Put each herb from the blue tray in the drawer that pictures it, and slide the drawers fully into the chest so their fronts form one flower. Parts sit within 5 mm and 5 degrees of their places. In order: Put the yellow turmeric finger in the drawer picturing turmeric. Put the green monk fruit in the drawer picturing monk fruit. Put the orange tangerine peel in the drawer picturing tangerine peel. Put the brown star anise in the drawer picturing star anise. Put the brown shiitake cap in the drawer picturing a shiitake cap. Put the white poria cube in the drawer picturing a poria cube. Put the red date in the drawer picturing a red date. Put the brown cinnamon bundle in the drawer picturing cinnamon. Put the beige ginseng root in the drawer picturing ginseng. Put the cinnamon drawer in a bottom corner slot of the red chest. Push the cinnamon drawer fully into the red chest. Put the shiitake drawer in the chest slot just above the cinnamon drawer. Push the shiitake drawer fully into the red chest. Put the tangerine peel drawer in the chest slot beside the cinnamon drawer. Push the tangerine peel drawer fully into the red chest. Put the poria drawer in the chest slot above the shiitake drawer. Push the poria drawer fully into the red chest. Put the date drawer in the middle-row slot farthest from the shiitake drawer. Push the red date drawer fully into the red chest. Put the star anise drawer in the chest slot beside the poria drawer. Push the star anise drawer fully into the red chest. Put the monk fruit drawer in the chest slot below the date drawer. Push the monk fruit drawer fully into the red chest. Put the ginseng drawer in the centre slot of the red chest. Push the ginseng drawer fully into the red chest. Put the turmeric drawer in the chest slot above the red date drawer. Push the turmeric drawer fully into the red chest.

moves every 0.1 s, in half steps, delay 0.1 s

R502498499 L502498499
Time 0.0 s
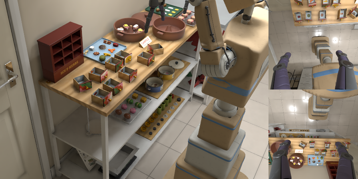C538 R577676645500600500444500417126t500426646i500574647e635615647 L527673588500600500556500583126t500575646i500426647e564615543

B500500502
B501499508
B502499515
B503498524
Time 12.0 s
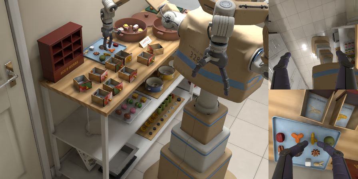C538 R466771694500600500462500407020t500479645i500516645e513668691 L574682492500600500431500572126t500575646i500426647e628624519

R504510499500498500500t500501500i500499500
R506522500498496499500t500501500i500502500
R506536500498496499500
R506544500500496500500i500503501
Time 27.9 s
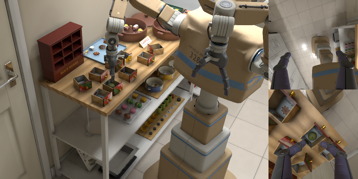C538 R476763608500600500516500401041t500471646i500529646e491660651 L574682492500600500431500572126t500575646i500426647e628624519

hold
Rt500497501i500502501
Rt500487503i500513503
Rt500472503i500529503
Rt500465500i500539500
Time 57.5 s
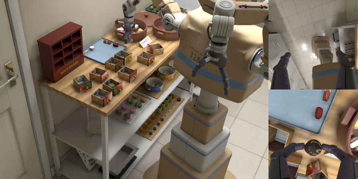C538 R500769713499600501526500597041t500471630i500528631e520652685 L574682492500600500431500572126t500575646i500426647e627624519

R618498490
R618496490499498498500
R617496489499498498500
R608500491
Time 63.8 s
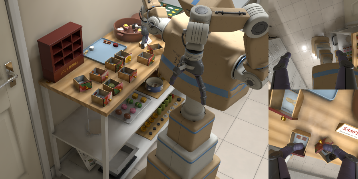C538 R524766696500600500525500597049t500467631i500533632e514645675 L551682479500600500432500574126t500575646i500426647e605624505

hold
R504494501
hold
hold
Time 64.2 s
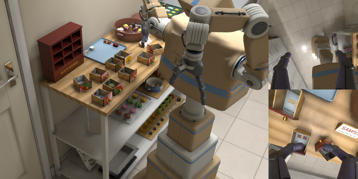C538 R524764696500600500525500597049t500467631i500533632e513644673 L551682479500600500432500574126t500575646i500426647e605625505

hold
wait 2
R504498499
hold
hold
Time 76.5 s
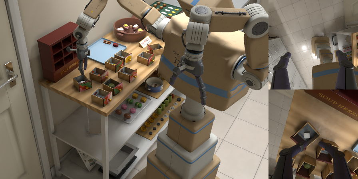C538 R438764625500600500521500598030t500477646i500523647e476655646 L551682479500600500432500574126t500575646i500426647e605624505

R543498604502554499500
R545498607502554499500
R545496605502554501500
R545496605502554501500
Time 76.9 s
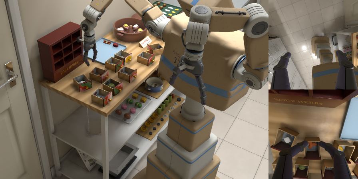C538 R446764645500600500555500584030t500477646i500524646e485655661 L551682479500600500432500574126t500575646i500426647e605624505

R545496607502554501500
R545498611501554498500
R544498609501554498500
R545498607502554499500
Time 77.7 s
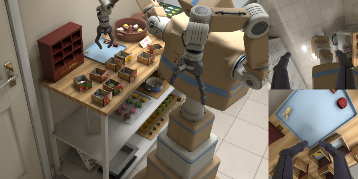C538 R463764689500600499598500522030t500477646i500524646e503654677 L551682479500600500432500574126t500575646i500426647e605624505

R543496606500554500500
R542496602500552500500
R540498593502548499500
R532510575502538499500
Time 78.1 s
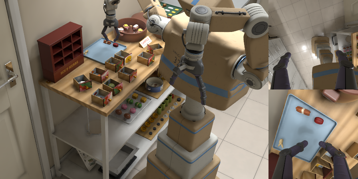C538 R471764710500600499599500485030t500477646i500524646e508657682 L551682479500600500432500574126t500575646i500426647e605624505

R523522554502526501500
R514530533502516501500
R509528515502508501500
R505516503
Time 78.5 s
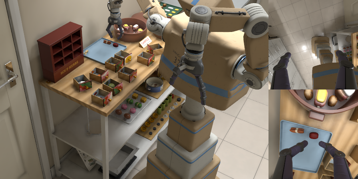C538 R476768723500600500593500464030t500477646i500524646e509664685 L551682479500600500432500574126t500575646i500426647e605624505

hold
R502498499
hold
R502500499t500493500i500506500
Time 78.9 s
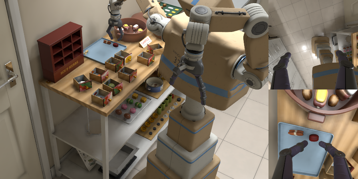C538 R476770723500600500593500463030t500477646i500524646e509666686 L551682479500600500432500574126t500575646i500426647e605624504

R502508499t500491500i500508500
R504520499t500493500
R504536499
R504544499
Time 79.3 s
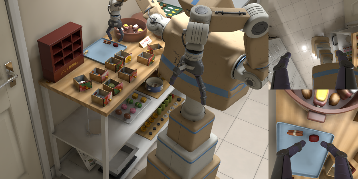C538 R476773723500600500593500463045t500469646i500530646e508668686 L551682479500600500432500574126t500575646i500426647e605624505

R503538497
R502528499
hold
R502502499
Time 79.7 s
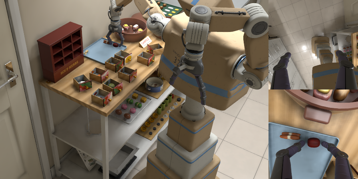C538 R476781723500600500593500463047t500468646i500531646e507673688 L551682479500600500432500574126t500575646i500426647e605624505

hold
hold
Rt500506500i500494500
Rt500512500i500488500
Rt500512500i500488500
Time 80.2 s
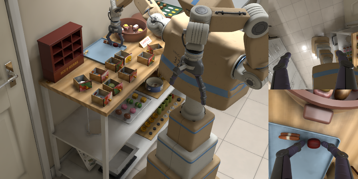C538 R476782723500600500593500463045t500469646i500531646e506674688 L551682479500600500432500574126t500575646i500426647e605624505

Rt500501500i500498500
Rt500502498i500494498
Rt500506497i500489496
Rt500508497i500488496
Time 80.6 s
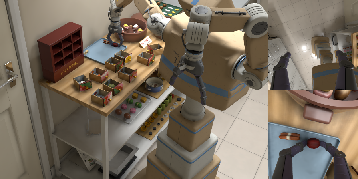C538 R476782723500600500593500463034t500475646i500525647e506674688 L551682479500600500432500574126t500575646i500426647e605624505

R504492501t500510497i500488496
R504486499i500488497
R504474499t500509498
R502462499
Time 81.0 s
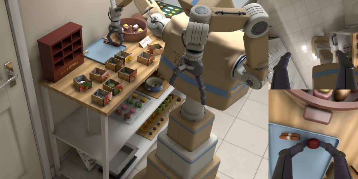C538 R477781723500600500593500463031t500476645i500524646e507673688 L551682479500600500432500574126t500575646i500426647e605624505

R502440499
R502426492
R500432475498498499500
R498450454498494499500
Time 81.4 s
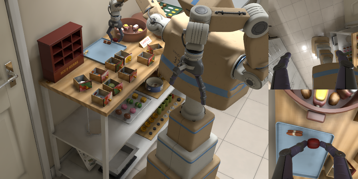C538 R477771722500600501593500463031t500476646i500524646e509665686 L551682479500600500432500574126t500575646i500426647e605624505

R496472427500490500500
R494488405500488500500
R493496391498486501500
R491496384498484501500e505480489
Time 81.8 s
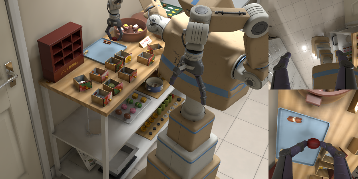C538 R475764709500600501595500469031t500476646i500524646e511656682 L551682479500600500432500574126t500575646i500426647e605624505

R492496380498484499500
R493498383498486499500
R493498383498486499500
R492498380498484499500
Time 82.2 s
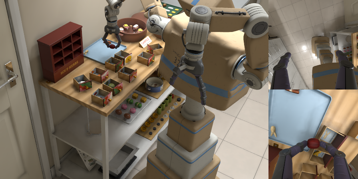C538 R473764685500600500598500479031t500476646i500524646e511652679 L551682479500600500432500574126t500575646i500426647e605624505

R491498382500484500500
R491498384500486500500
R491496382498486499500
R491496382498484501500
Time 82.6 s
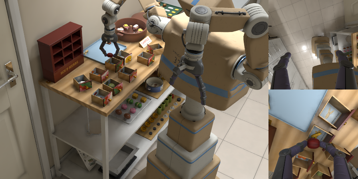C538 R470764660500600501599500490031t500476646i500524646e504652676 L551682479500600500432500574126t500575646i500426647e605624505

R492496380498484501500
R492498380498484499500
R493498384498484499500
R489496390499486502500e426544450
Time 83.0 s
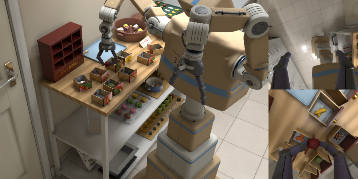C538 R468764636500600500600500501031t500476646i500524646e491659671 L551682479500600500432500574126t500575646i500426647e605624505

R489494390499486502500e430516426
R490494386498486501500e438486395
R492496380498484501500e450468384
R493496376498484499500
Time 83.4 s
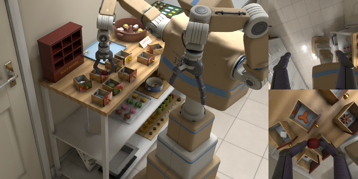C538 R466764615500600501599500510031t500476646i500524646e477662656 L551682479500600500432500574126t500575646i500426647e605624505

R493498384496484499500
R495500400496486499500
R496506427496490501500
R498512454498494501500
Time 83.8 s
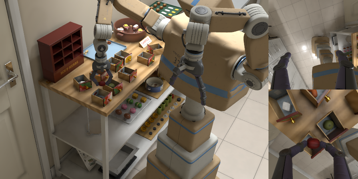C538 R464765592501600501598499520031t500476646i500524646e471658633 L551682479500600500432500574126t500575646i500426647e605624505

R499510479498496501500
hold
R502498499
hold
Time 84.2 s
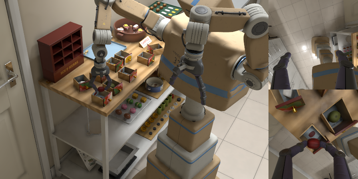C538 R463767586500600500597500523031t500476646i500524646e470659626 L551682479500600500432500574126t500575646i500426647e605624505

hold
R502502501
R502510501
R502520501
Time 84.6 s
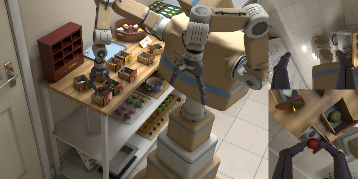C538 R463768586500600500597500523031t500476646i500524646e470659626 L551682479500600500432500574126t500575646i500426647e605624505

R502526501
R502526501
R504520501
R504512501
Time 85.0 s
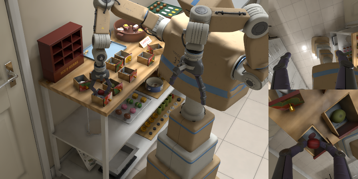C538 R463773586500600500597500523031t500476646i500524646e468662624 L551682479500600500432500574126t500575646i500426647e605624505

hold
hold
hold
R502496499t500505499i500492498
Rt500501500i500498500
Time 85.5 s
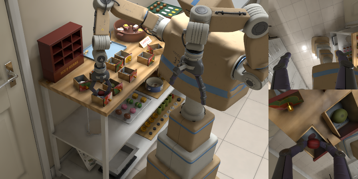C538 R463775586500600500597500523031t500476646i500524646e467664624 L551682479500600500432500574126t500575646i500426647e605624505

Rt500499500i500502500
Rt500497500i500504500
Rt500497500
hold
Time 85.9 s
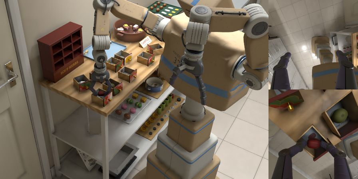C538 R463775586500600500597500523037t500474646i500527646e467664623 L551682479500600500432500574126t500575646i500426647e605624505

Rt500498500
hold
R502492501
R502478501i500501500
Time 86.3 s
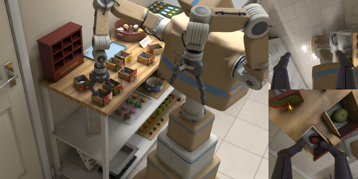C538 R463775586500600500597500523040t500471646i500528646e467664623 L551682479500600500432500574126t500575646i500426647e605624505

R503464503
R503450511500502500500
R503450528500504500500
R503464552500506500500
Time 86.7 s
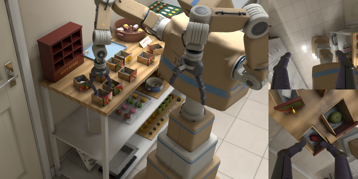C538 R463767587500600500597500523041t500471646i500529646e469660627 L551682479500600500432500574126t500575646i500426647e605624505

R503480577502510501500
R501490598502514501500
R500496610500514500500t500499500
R501498616500514500500
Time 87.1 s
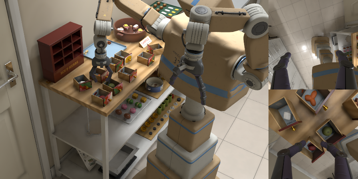C538 R463764604500600499599500515041t500471646i500529646e473659643 L551682479500600500432500574126t500575646i500426647e605624505

R503498616502516501500
R503496615504516501500e556510587
R503496615504514501500e563472558
R502496620504516501500e567456544
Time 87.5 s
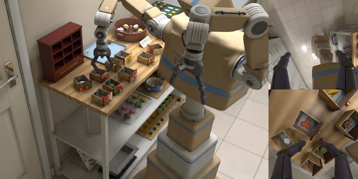C538 R463764627500600499600500505042t500470646i500529646e483666667 L551682479500600500432500574126t500575646i500426647e605624505

R502498620502516501500
R502498618502516501500
R502498620502516501500
R504496619502516501500
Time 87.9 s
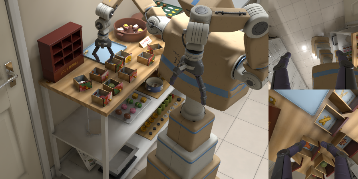C538 R463764651500600499600500494042t500470646i500529646e496658674 L551682479500600500432500574126t500575646i500426647e605624505

R505496617502516501500
R503496615502514501500
R501498616502514501500
R500498618500516500500
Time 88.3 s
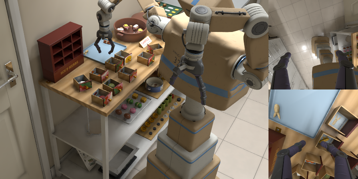C538 R463764675499600499599500483042t500470646i500529646e504655678 L551682479500600500432500574126t500575646i500426647e605624505

R503496616500516500500
R504496613502516501500
R503496615502516501500
R502498612502514501500
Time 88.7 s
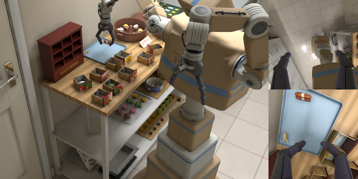C538 R463764699500600499596500472042t500470646i500529646e505657680 L551682479500600500432500574126t500575646i500426647e605624505

R501498616502514501500
R500498612502514501500
R500500601502514501500
R501510583502512501500
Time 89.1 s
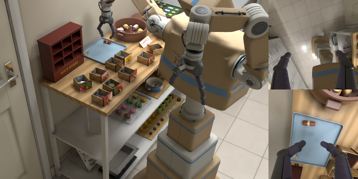C538 R463764722500600499593499463042t500470646i500529646e501666682 L551682479500600500432500574126t500575646i500426647e605624505

R501520558502508501500
R502528533
R501526513504502501500
R501516502
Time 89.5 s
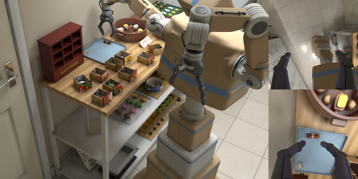C538 R462769733500600499591499458042t500470646i500529646e497679684 L551682479500600500432500574126t500575646i500426647e605624505

hold
hold
R504508499t500498500i500503500
R504520499t500489500i500511500
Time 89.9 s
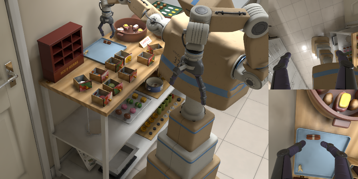C538 R462771733500600500591500458042t500470646i500529646e496681684 L551682479500600500432500574126t500575646i500426647e605624504

R504528499
R504526501
R504526499499500502500
R502526499
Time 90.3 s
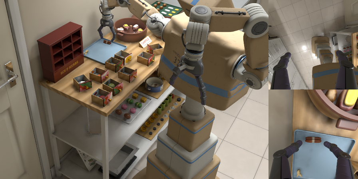C538 R462777733500600500591500458062t500460646i500539646e496685684 L551682479500600500432500574126t500575646i500426647e605624505

R502522499
R502520499
R504510499
hold
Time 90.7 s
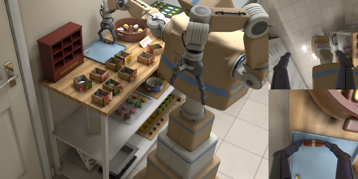C538 R462782733499600500591500458064t500459646i500540646e496690684 L551682479500600500432500574126t500575646i500426647e605624505

hold
Ri500501501
Rt500506500i500494501
Rt500512500i500488501
Rt500512500
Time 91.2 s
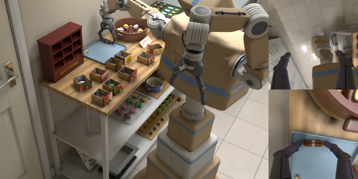C538 R463782733500600500591500458059t500462646i500538646e496690684 L551682479500600500432500574126t500575646i500426647e605624505

Rt500505500i500489500
R501500498t500502499i500495499
Rt500507498i500487497
Rt500513496i500480495
Rt500513496i500479495
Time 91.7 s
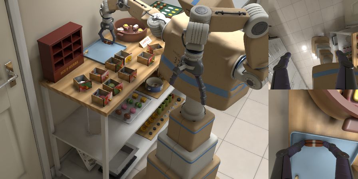C538 R463782733500600500591500458049t500468646i500534646e495690684 L551682479500600500432500574126t500575646i500426647e605624505

Rt500514496i500479495
R502494499t500513497
R502488499
R504476499
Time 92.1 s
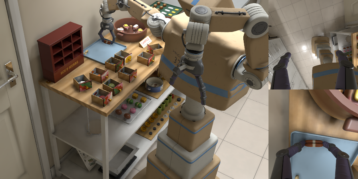C538 R462782733500600500591500458047t500470645i500533646e496690684 L551682479500600500432500574126t500575646i500426647e605624505

R505462497
R507442498
R508430494
R518432486500496500500
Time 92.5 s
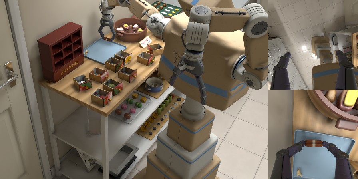C538 R463774733499600500591501458046t500470645i500533646e496684684 L551682479500600500432500574126t500575646i500426647e605624505

R531444475500492500500
R550466459498486499500
R568482445498482499500
R581494436498478499500e569436504
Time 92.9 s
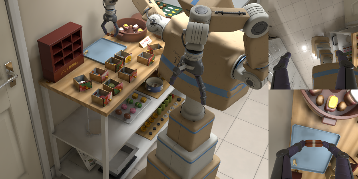C538 R470765727500600500593501464046t500470645i500533646e503669684 L551682479500600500432500574126t500575646i500426647e605624505

R589498430500476500500
R589500428498474499500
R589498428498474499500
R591498427498474499500
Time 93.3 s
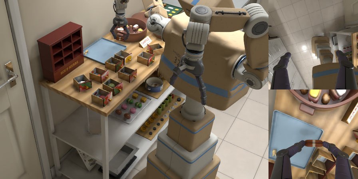C538 R487765713499600501598501481046t500470645i500533646e517656684 L551682479500600500432500574126t500575646i500426647e605624505

R591498429498476499500
R589498430499476498500e527460474
R589498430499474498500e501458465
R589498428498474499500e483460462
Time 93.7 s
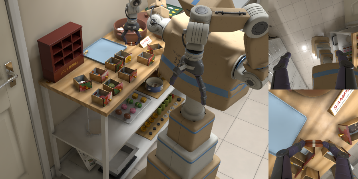C538 R504765699499600501600501499046t500470645i500533646e527646680 L551682479500600500432500574126t500575646i500426647e605624505

R587498430498476499500e478470467
R575500441498480499500e478484480
R567506449498482499500e480496491
R546512467498488499500e482510504
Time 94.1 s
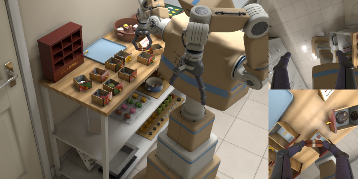C538 R521765685499600501599501515046t500470645i500533646e524640673 L551683479500600500432500574126t500575646i500426647e605624505

R525514482498494499500e485516511
R512510493
R507502498500498500500
hold
